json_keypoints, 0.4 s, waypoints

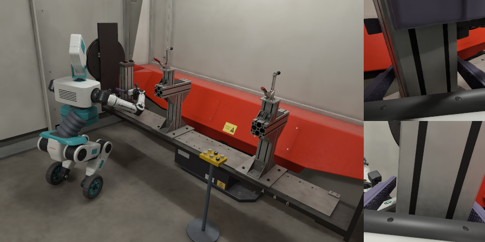R 601 -31 224, 19 98 1, 98 -19 0, 128. L 622 -105 130, 67 -74 -3, -74 -67 0, 128. Base. Camera -1539 -1501 1043, 85 33 -41, 39 -92 7
{"right": {"points": [577.9, -148.9, 222.4, 528.2, -17.0, 223.5, 673.4, -45.2, 223.8]}, "left": {"points": [541.1, -16.3, 133.3, 567.5, -154.7, 129.5, 676.7, -54.9, 129.6]}, "base": [0.0, 0.0, 0.000]}

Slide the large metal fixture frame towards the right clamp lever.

{"right": {"points": [558.4, -138.2, 231.5, 501.6, -9.1, 231.1, 648.1, -29.6, 236.2]}, "left": {"points": [514.3, -34.0, 144.1, 533.3, -173.6, 140.1, 647.6, -79.7, 145.2]}, "base": [-0.4, 0.0, 0.000]}
